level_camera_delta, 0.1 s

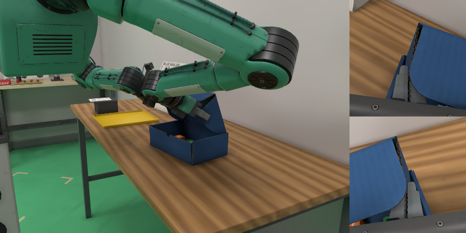R 99 239 950, 73 54 41, 45 7 -89, 2. L -23 239 1119, 61 54 58, 72 -7 -69, 2. Base. Camera 392, 0 25 97, 100 0 0

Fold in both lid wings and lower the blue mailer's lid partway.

R489516494510499485498 L490518493511501486498 B500500500
